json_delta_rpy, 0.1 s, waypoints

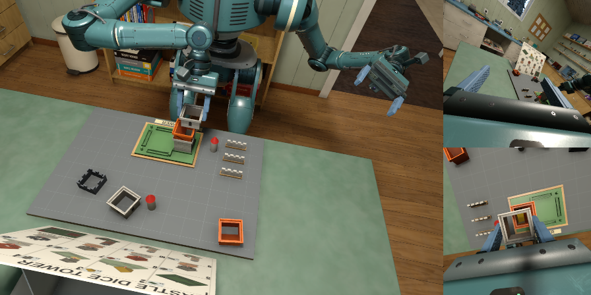R 413 -7 951, 34 0 -94, 1 -100 0, 59. L 324 469 1057, 89 -45 -7, -40 -85 36, 110. Base. Camera 982 109 1520, -64 -2 -77, -16 98 10

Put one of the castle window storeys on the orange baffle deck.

{"right": {"position": {"x": 6.4, "y": -9.3, "z": -4.9}, "rotation": {"roll": 0.2, "pitch": -0.1, "yaw": 0.3}, "grip": 0.49}, "base": {"forward": -0.7, "left": 0.3, "turn_left": 0.0}}
